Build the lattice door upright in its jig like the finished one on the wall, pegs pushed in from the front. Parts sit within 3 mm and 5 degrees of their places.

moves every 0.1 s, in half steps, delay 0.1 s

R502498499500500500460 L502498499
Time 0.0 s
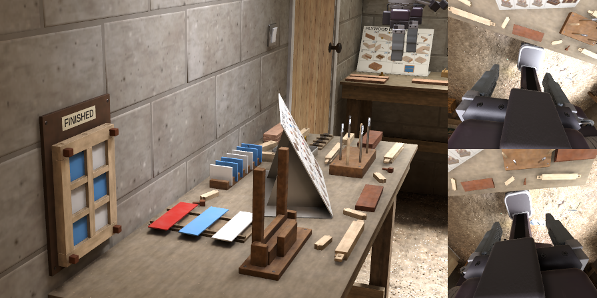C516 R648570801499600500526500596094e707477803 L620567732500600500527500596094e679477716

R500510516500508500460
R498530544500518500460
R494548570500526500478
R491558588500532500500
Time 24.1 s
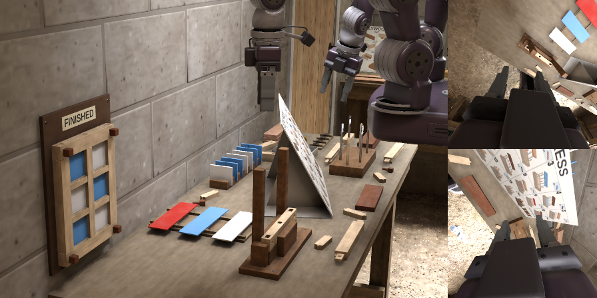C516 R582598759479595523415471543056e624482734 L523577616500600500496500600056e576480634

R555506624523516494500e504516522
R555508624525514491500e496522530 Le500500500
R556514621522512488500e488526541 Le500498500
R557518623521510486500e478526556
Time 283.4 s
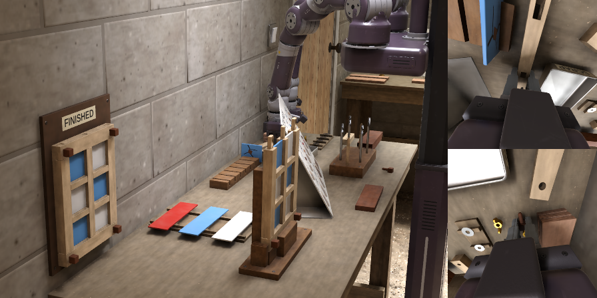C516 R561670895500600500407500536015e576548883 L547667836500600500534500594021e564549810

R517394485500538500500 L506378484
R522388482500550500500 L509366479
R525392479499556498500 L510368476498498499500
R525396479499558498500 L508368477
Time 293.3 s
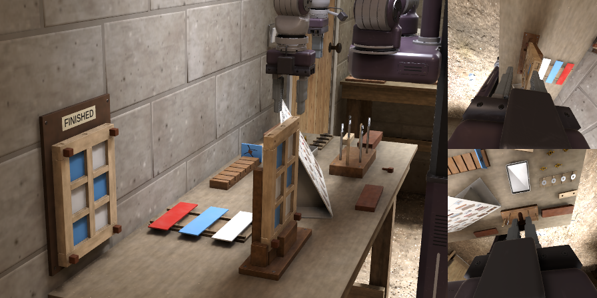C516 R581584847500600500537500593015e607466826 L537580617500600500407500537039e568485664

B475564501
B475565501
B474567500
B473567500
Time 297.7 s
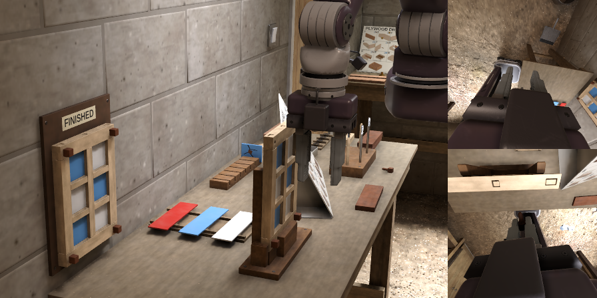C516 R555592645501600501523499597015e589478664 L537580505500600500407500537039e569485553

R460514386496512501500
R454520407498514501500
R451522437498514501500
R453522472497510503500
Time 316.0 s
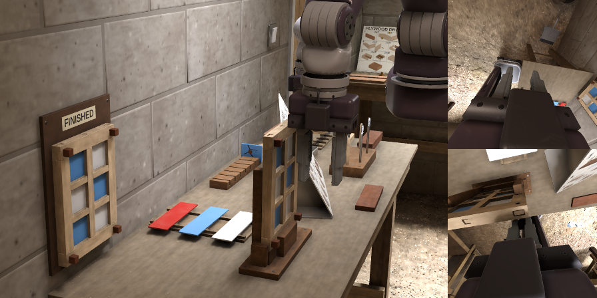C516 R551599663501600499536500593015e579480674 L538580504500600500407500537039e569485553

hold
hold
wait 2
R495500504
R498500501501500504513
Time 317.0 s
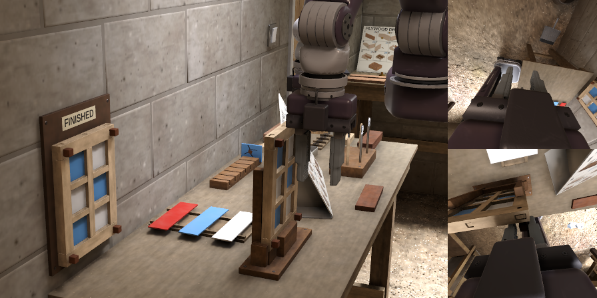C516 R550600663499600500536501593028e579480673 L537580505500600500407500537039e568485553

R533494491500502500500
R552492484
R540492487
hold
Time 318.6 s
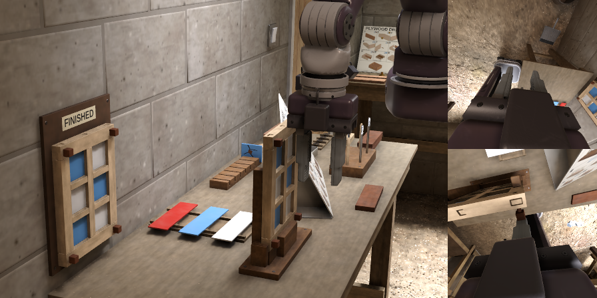C516 R555599662500600500537500593000e581478672 L538580504500600500407500537039e569485553

R470500512
R472500512
hold
hold
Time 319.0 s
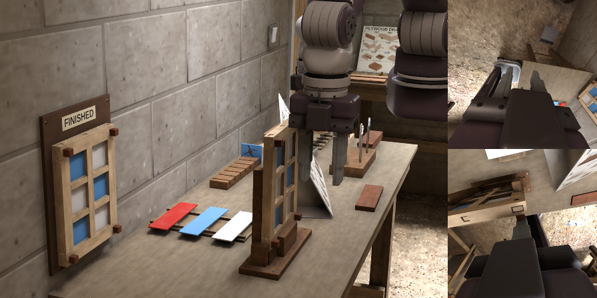C516 R553598663502600499537500593000e580479674 L538580504500600501407500537039e569485553

hold
hold
R474500509
R472500510
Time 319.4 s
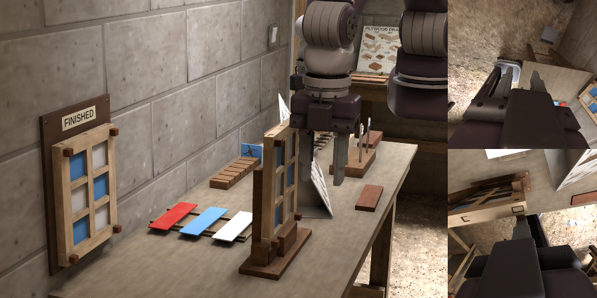C516 R553598663502600499536500593000e579479674 L538580504500600501407500537039e568485553

R468500511
R464500512
hold
hold
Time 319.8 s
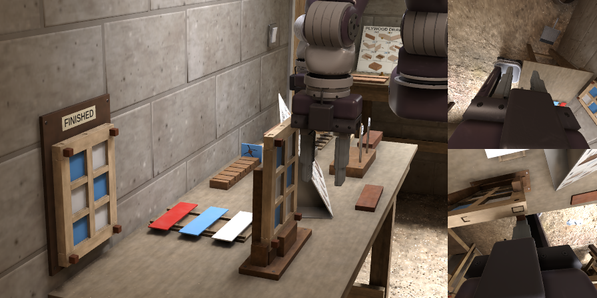C516 R553598663503600499536500593000e579480674 L539580504500600501407500537039e568485553

hold
R483500505
R498496499
R509480495
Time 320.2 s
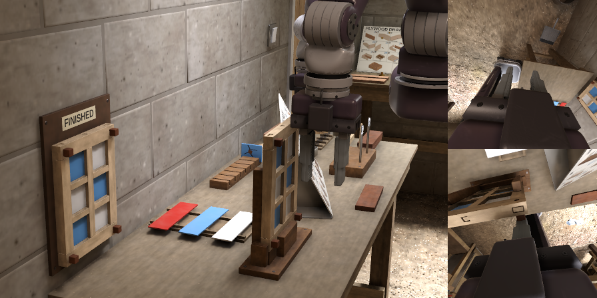C516 R553598663502600499537500593000e579480674 L538580504500600501407500537039e568485553

R519458495502500506540
R527430507501498504540
R533408522501498502532
R543406542500498500500
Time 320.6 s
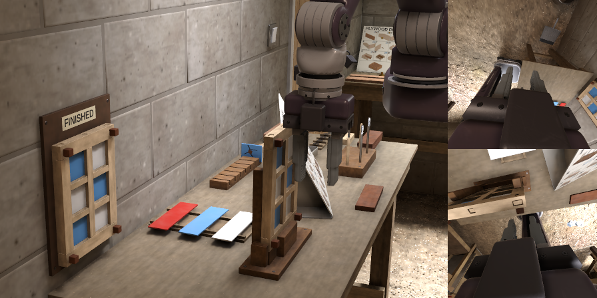C516 R555590663499600499536501593040e587472675 L536581505501600500407500537039e568485553

R547414558
R545428558
R538442548501502498500
R522468527501504498500
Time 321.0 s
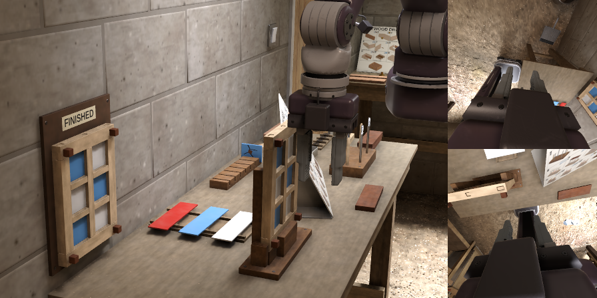C516 R564572673499600499535502594047e605459684 L538580505500600500407500537039e569485553

R509488510
hold
hold
hold
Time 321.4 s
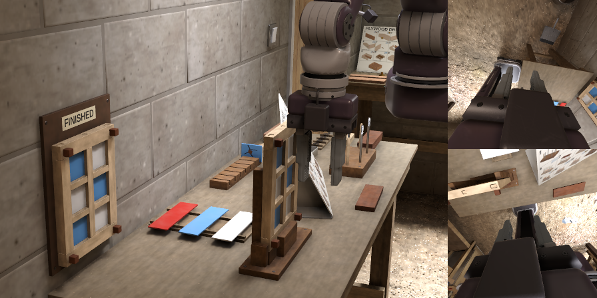C516 R567568676499600499537501593047e610457686 L537580504500600500407500537039e568485553

hold
R504500505
R502500506
hold
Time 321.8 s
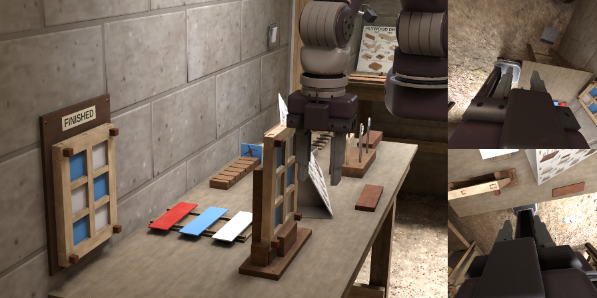C516 R567568676500600499537501593047e610457686 L537580505500600500407500537039e568485553

hold
R502498501
R503498503
hold
hold
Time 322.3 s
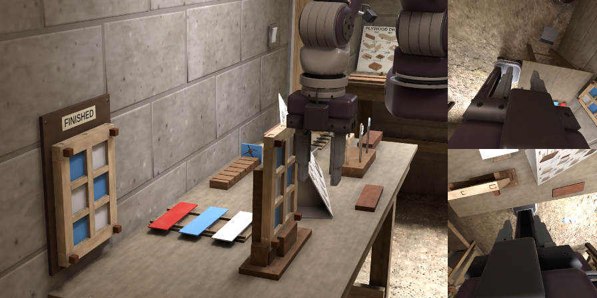C516 R567568677500600499537501593047e610457686 L537580504500600500407500537039e568485553

hold
hold
hold
hold
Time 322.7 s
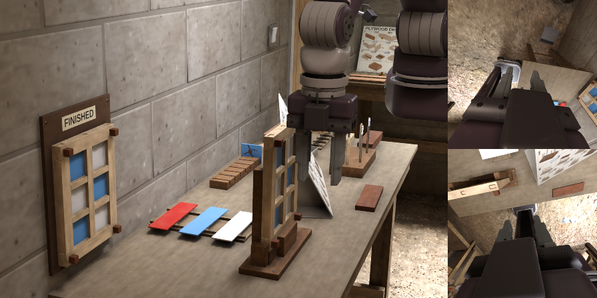C516 R567568677500600499537501593047e610457686 L537580505500600500407500537039e568485553

hold
hold
hold
hold
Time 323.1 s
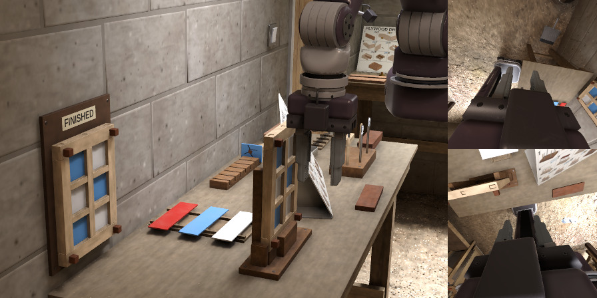C516 R567568677500600499537501593047e610457686 L537580505500600500407500537039e568485553

done
